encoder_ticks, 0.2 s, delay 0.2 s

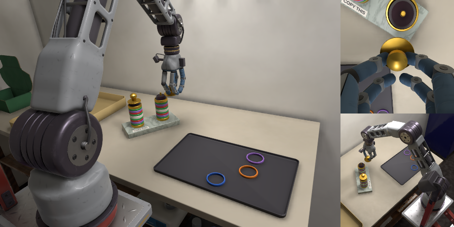R joints -8 31 97 0 52 9, 852 78 174, -1 0 -100, 100 -2 -1, 17, tips 19 -17 147, 18 16 146, -18 11 145, -18 -10 145. Torso joints 406. Base. Camera 60 -411 524, 75 49 -44, 52 -85 -7
1958,2406,3149,2046,2642,2154,17,19,-17,147,18,16,146,-18,11,145,-18,-10,145,406,0,0,2048

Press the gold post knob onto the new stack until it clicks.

1896,2437,3096,2050,2662,2213,3,19,-13,145,18,10,144,-18,10,145,-18,-10,145,406,0,0,2048
